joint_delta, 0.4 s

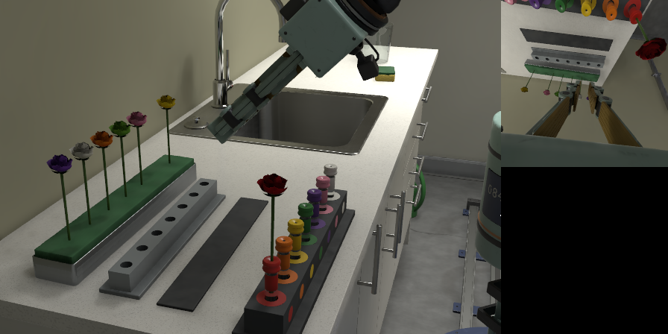R joints -29 33 99 -61 49 112, 887 214 267, 53 -46 -71, 66 75 0, 22. Torso joints 148. Base. Camera 1194 1057 562, -35 -86 -38, -93 37 0

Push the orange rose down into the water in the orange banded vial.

R573511517444448506500 B500500500
